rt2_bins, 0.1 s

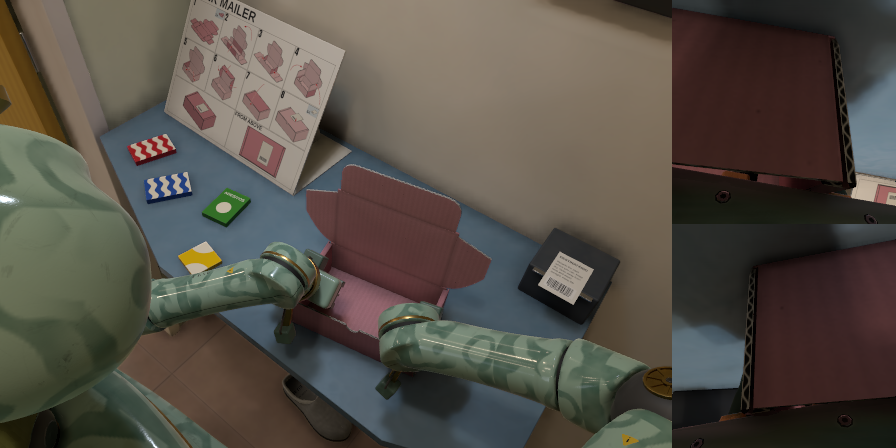R 517 -112 22, 61 0 -79, -11 99 -8, 24. L 502 91 21, 59 7 -80, -5 100 5, 30. Base. Camera 49 -194 761, 58 34 -74, 53 -85 3

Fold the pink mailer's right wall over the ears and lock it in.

0 128 128 128 128 128 128 185 128 128 128 128 128 128 185 128 128 128
